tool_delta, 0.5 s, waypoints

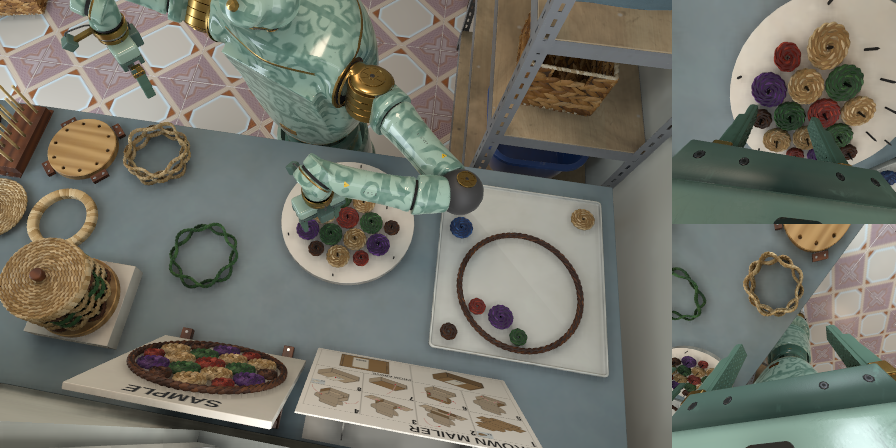R -458 860 744, 0 100 -1, -60 1 80, 110. L -51 1053 473, -1 100 0, 89 1 46, 69. Base. Camera 1140, -1 92 40, 100 1 0

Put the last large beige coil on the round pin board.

R500500500500500500500 L341614499499500455500 B500500500
